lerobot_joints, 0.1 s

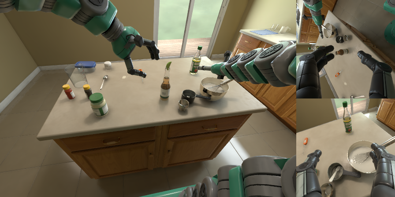R joints 31 -1 12 32 18 1 52, 587 -471 231, 83 -19 -52, -29 -95 -12, 124, tips 0 -71 145, 12 70 147, -12 70 147. L joints -45 -2 16 20 -8 25 -18, 441 -88 372, 14 -63 -76, -50 62 -60, 59, tips 0 39 145, 12 -37 146, -12 -37 146. Camera 32 -15 584, 73 -13 -67, -17 -98 0
{"right_j1.pos": 30.7, "right_j2.pos": -1.2, "right_j3.pos": 11.8, "right_j4.pos": 31.8, "right_j5.pos": 17.9, "right_j6.pos": 0.7, "right_j7.pos": 51.5, "right_grip.pos": 98, "right_thumb_x.pos": 0.0, "right_thumb_y.pos": -70.8, "right_thumb_z.pos": 145.3, "right_index_x.pos": 11.5, "right_index_y.pos": 70.4, "right_index_z.pos": 146.9, "right_middle_x.pos": -11.5, "right_middle_y.pos": 70.4, "right_middle_z.pos": 146.9, "left_j1.pos": -44.6, "left_j2.pos": -2.2, "left_j3.pos": 16.3, "left_j4.pos": 19.7, "left_j5.pos": -8.4, "left_j6.pos": 24.8, "left_j7.pos": -18.1, "left_grip.pos": 47, "left_thumb_x.pos": 0.0, "left_thumb_y.pos": 39.0, "left_thumb_z.pos": 145.4, "left_index_x.pos": 11.5, "left_index_y.pos": -36.8, "left_index_z.pos": 146.3, "left_middle_x.pos": -11.5, "left_middle_y.pos": -36.8, "left_middle_z.pos": 146.3}

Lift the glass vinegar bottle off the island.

{"right_j1.pos": 24.0, "right_j2.pos": 0.6, "right_j3.pos": 11.3, "right_j4.pos": 32.2, "right_j5.pos": 19.8, "right_j6.pos": -4.8, "right_j7.pos": 52.9, "right_grip.pos": 98, "right_thumb_x.pos": 0.0, "right_thumb_y.pos": -70.1, "right_thumb_z.pos": 146.0, "right_index_x.pos": 11.5, "right_index_y.pos": 70.4, "right_index_z.pos": 146.9, "right_middle_x.pos": -11.5, "right_middle_y.pos": 70.3, "right_middle_z.pos": 146.9, "left_j1.pos": -47.5, "left_j2.pos": -2.0, "left_j3.pos": 15.7, "left_j4.pos": 19.2, "left_j5.pos": -10.0, "left_j6.pos": 24.7, "left_j7.pos": -24.5, "left_grip.pos": 48, "left_thumb_x.pos": 0.0, "left_thumb_y.pos": 39.3, "left_thumb_z.pos": 145.3, "left_index_x.pos": 11.5, "left_index_y.pos": -38.7, "left_index_z.pos": 146.7, "left_middle_x.pos": -11.5, "left_middle_y.pos": -38.7, "left_middle_z.pos": 146.7}
